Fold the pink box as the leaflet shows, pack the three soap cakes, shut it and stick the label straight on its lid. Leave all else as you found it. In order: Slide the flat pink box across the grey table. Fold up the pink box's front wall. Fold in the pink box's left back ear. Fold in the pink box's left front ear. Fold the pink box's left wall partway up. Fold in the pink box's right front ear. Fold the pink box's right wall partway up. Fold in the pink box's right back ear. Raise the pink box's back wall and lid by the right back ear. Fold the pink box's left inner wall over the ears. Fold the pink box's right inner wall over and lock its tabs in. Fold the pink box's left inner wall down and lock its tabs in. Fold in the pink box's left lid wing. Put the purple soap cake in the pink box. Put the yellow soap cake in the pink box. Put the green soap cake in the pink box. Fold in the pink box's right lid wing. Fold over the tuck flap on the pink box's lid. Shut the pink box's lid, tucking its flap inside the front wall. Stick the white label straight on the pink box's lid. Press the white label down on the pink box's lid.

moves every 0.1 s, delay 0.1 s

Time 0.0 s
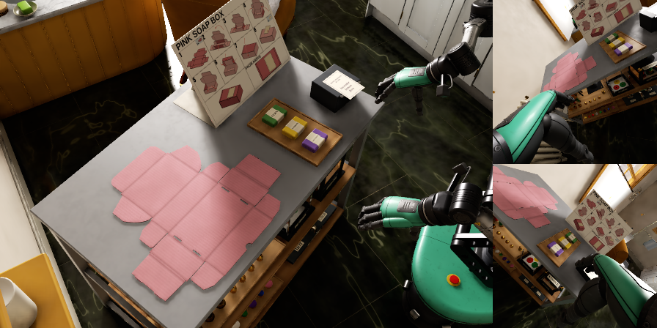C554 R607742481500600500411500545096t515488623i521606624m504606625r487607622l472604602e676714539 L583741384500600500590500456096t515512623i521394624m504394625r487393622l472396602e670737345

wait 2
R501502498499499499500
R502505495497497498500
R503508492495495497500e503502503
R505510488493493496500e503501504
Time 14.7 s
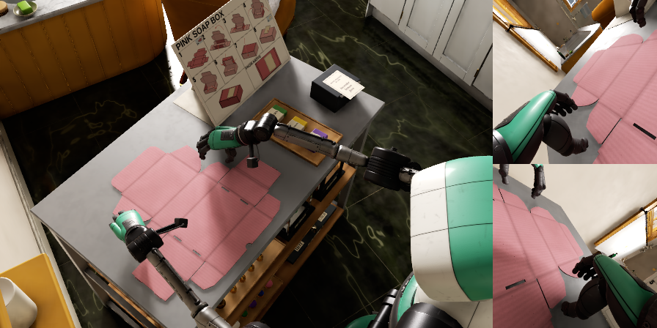C554 R479783467479597516403478510059t515510625i521584625m504584625r488584622l473586609e589740425 L427783403485598513552519417059t515490624i521417626m504416625r488416622l472414609e503738315

R500502500 L500502500
R500503500 L500503500
R501503500 L500503500
R501503500 L500504499
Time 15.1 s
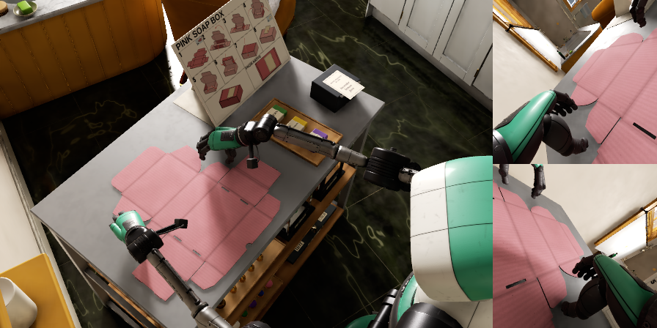C554 R479784468479597516403478510059t515510625i521584625m504584625r488584622l473586609e589740425 L427784403485598513552519417059t515490624i521417626m504416625r488416622l472414609e503738315

R500503500 L501504499
R500503499 L501504500
R500503499 L500503500
R500504500 L500503500
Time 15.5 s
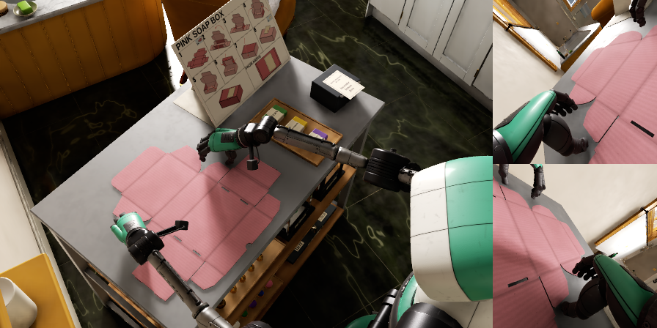C554 R479786467479597516403478510059t515510625i521584625m504584625r488584622l473586609e589741425 L427786403485598513552519417059t515490624i521417626m504416625r488416622l472414609e503738316

R500504500 L500504500
L500505500
R500505500t500499500
hold
Lt501501500
hold
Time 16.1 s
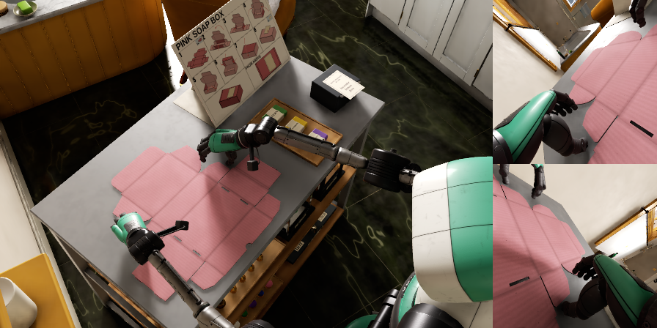C554 R479786467480597516403478510058t515511624i521584625m504584625r488584622l473586609e588741424 L427786403485598513552519417059t514490624i521417626m504416625r488416622l472414609e503738316

Rt500498500 L499505500
Lt502501501
hold
R500505500t501497500 L501505499
R502505498 L503506499
R505505495 L507506499500500499500t502502500
R508505492500499500500 L512506498
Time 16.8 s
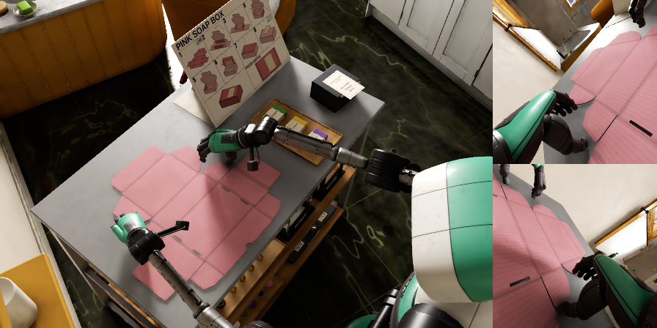C554 R479786467480597516403478510058t514511624i521584625m504584625r488584622l473586609e589741424 L427786403485598513552519417057t514489625i521417626m504416625r488416622l472414609e503738315

R514505489499496499500 L518506495501503499500t504504500
R519505487499494499500t503494501 L522505491501505499500t505505500
R522505486500492499500t504494501 L525506488500506499500t505507500
R523505484500490499500t504493501 L526506487500507500500t505508500
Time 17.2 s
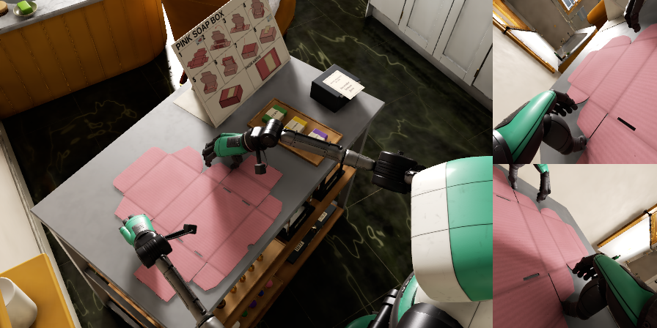C554 R485786462479597515402478504056t513513624i521584625m504584625r488584622l473586609e598747427 L435786400487598514548519414055t514486624i521417626m504416625r488416622l472414609e505746306

R524506483499489499500t504492500 L527506487500508499500t504509500
R525506484499489499500t505492500 L527506486500508499500t504510500
R525506484499489499500t505491500 L527506486500508499500
R525506484499489499500t505491500 L526506486499507499500t504510500
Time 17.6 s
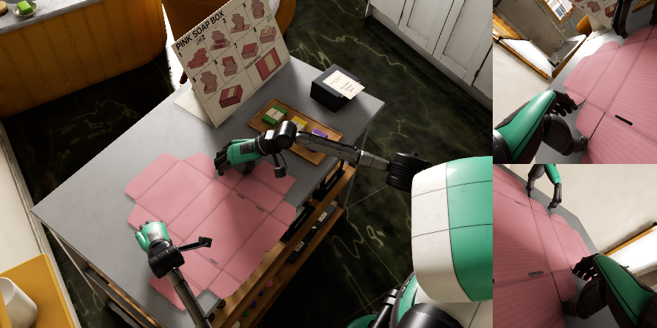C554 R495786455478597512403479488057t514512624i521584625m504584625r488584622l473586609e609750429 L446786395488598516538519410057t515488624i521417626m504416625r488416622l472414609e506751295

R525506483499489499500t505491500 L526506487499507499500
R525506484499489499500 L527506487500508499500t503509500
R524506484499490499500t506492500 L527506487500508499500
R523506485499490499500t506492500 L525506487500507499500
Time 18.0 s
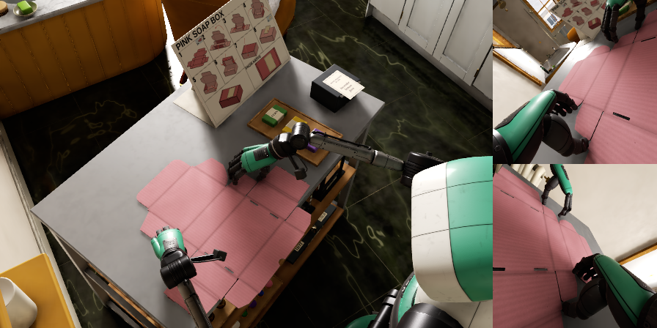C554 R504786449477597509405480475059t514510624i521584625m504584625r488584622l473586609e616751430 L455786391489598516529519406059t516490624i521417626m504416625r488416622l472414609e508753288

R519506488499492499500 L520506489500506499500
R514506491499495499500 L514506492500504499500
R507505495499497499500 L508506496t503507501
R503505498
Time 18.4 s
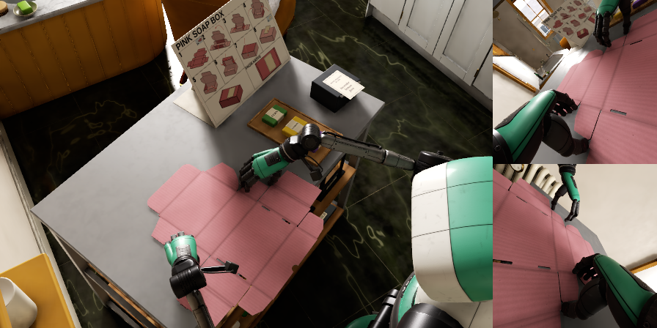C554 R511786444477597507409481464060t515509624i521584625m504584625r488584622l473586609e623752431 L464786386491598517521519404060t515491624i521417626m504416625r488416622l472414609e509754281

L501506499t503507501
Lt503506500
Rt504495500
Lt502504500
Rt504496500 L500505499t501503500i500502500m500503500r500503500l500503500
R501502500 L500502499t500498500i500504500m500504500r500504500l500504500
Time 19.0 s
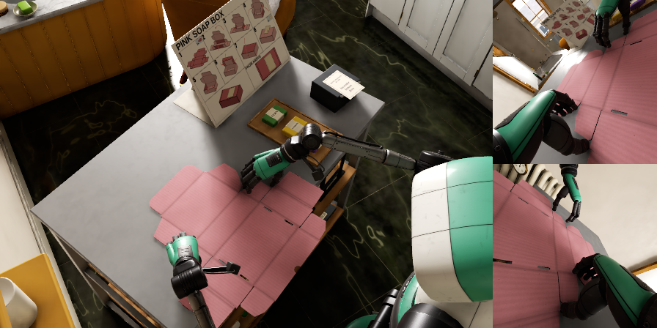C554 R512786444478597506409482463061t516508624i521584625m504584625r488584622l473586609e623752431 L464785386491598517521518404061t515492625i521417626m504416625r488416622l472414609e509754281

R500499500t503497500 L500499500m500504500
R499494499500499499500 L501492499t500497500
R499489496501497499500t501499500 L503486498
R498489487501492498500t497503500 L511486495502500500500t499497500
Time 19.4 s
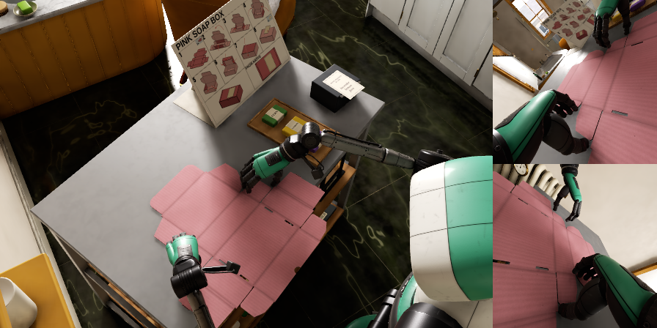C554 R511783443479598506409483461064t519505624i521584625m504584625r488584622l473586609e622751432 L464782386491598517521518404055t516490625i521420626m504420625r488420622l472418609e509754280

R497494478501487496500t497504500 L520490493504500499500t499497500
R496498471502484494500t497504500 L525493491505499499500i500502500m500501500
R495500469502483494500 L527494491506499499500t501492499i500505499m500503499
R495500468502483494500 L528494490506499499500t500499500i500501500m500501500
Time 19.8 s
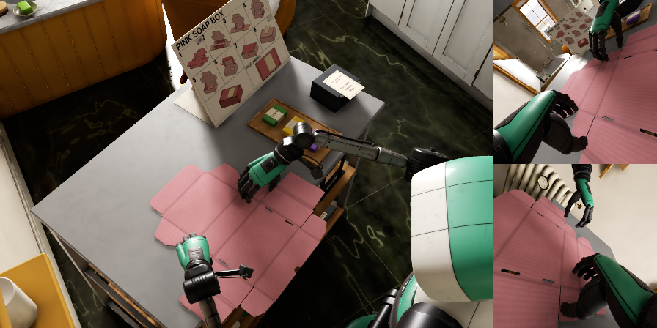C554 R510782433485599505417490445060t516509624i521584625m504584625r488584622l473586609e618750432 L473779383492597522522524405051t515487625i521421626m504420625r488420622l472418609e511755275

R496500468502483494500 L530494491506499499500i500498500m500499500
R497500471502485495500 L531494492506499500500t500503500
R497501476501487496500 L534495494506499500500
R498504484501491497500 L541496497506499500500
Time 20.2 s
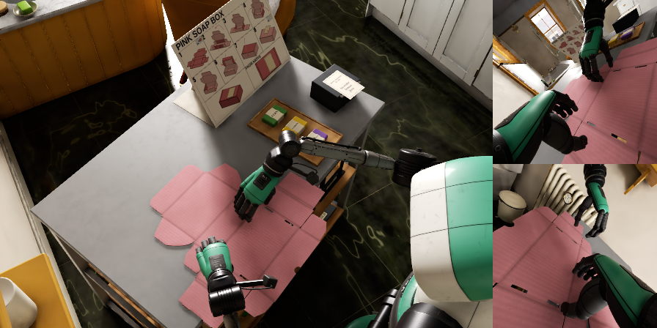C554 R509782420492600505434498425060t515509624i521584625m504584625r488584622l473586609e608748430 L487776379491594532524534409051t515486625i521421625m504420625r488420622l472418609e519758263

R499506492 L547497501506498501500
R500507498 L549498501507498502500
R500508500499500500500 L547500499509498502500
R500509500 L541503491511499502500
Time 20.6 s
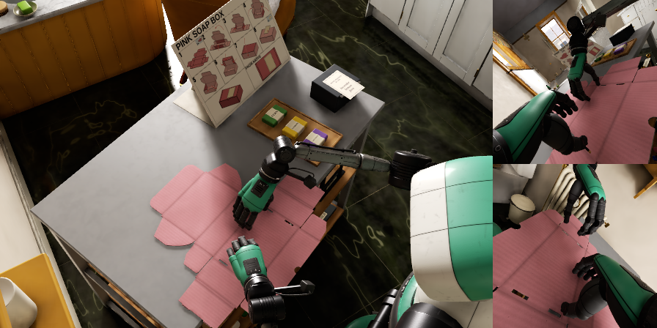C554 R508785418493600505437499423060t515509624i521584625m504584625r488584622l473586609e606749429 L507775380488590542526544414051t515486624i521420625m504420625r488420622l472418609e533764258

R500510499 L534504483512500503500
R500510499 L528505479513500504500
R501511500 L525507479514500504500
R501514501t500502500 L523509480514499504500
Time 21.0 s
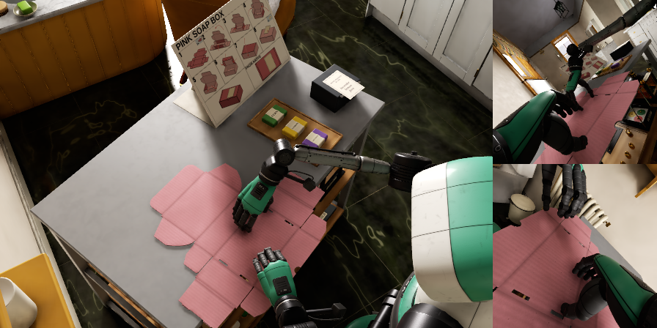C554 R508787417493600505437499423061t515507624i521584625m504584625r488584622l473586609e606749428 L520777372483579559523561424051t515487624i521420625m504420625r488420622l472418609e551761243

R501517501t500503500 L520509483513499504500
R501519501t500504500 L514507487510499503500
R501520502t500505501 L508506492507499502500
L503504497
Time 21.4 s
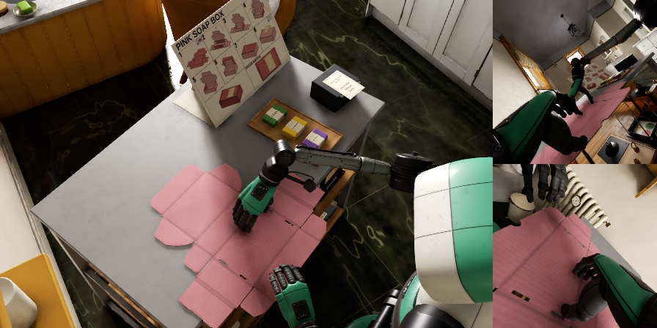C554 R508787417492600505436499423062t515507624i521583625m504584625r488584622l473586609e606749428 L527779366478569569520573434051t515487624i521420625m504420625r488420622l472418609e563757237

Rt500506501
Rt500507501i501501501
hold
Rt500508501
hold
Rt500505500 L497501502
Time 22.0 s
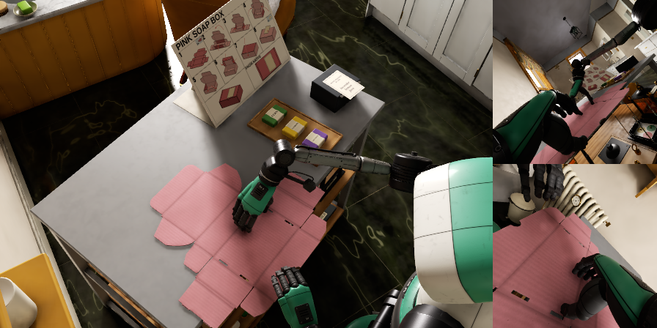C554 R508787417493600506436500423061t515507625i521583625m504584625r488584622l473586609e606749428 L528779365478568570520574436051t515487624i521420625m504420625r488420622l472418609e566756236

Rt500507500i500498500m500499500 L496501503
Rt500511500i500495500m500497500
Rt501514500i500494500
Rt500513500i500495500 L498501502
Rt500511500i500496500
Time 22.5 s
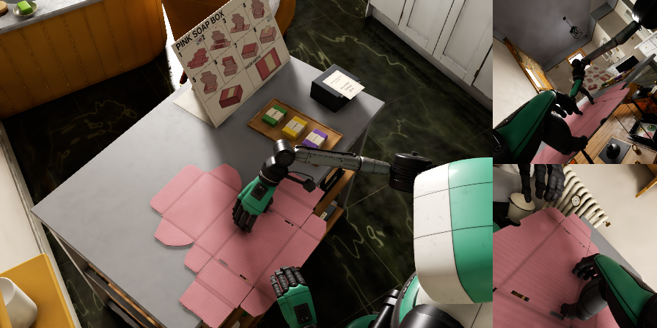C554 R508787417493600505436499423060t515507624i521583625m504581625r488584622l473586609e606749428 L527779366478568570520574436051t515487624i521420625m504420625r488420622l472418609e565756237

Rt500508500i500498500m500501500 L498503502
Rt500506500m500502500 L498513502501501500500
Rt500505500i500499500 L497523502502501500500
L493527503502501500500
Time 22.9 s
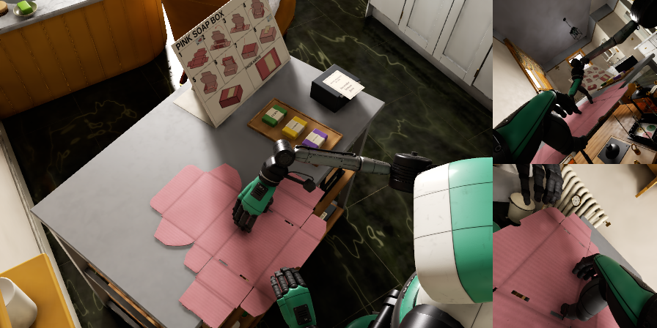C554 R508787417493600505436499423061t515507624i521583625m504582625r488584622l473586609e606749428 L527784366478566572520575437051t515487624i521420625m504420625r488420622l472418609e565757237

Rt500504501 L489523507
Ri500500501 L484512512501500500500
Rm500501500 L481498514
L485487512
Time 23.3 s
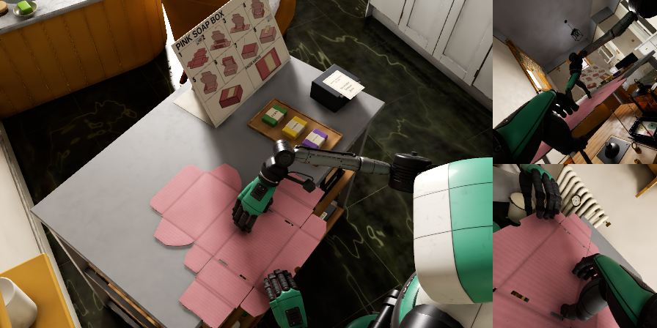C554 R508787417493600506436500423062t515506624i521583625m504583625r488584622l473586609e606749428 L522789370478564573519576438051t515487624i521420625m504420625r488420622l472418609e560760241

Rt500508500i500498500m500499500 L490481508499500500500
Rt500511500i500497500 L491478508497499500500
Rt501513500i500496500m500498500 L488478510495498498500t499498500
Rt501512500 L483479515490497496500t498495500
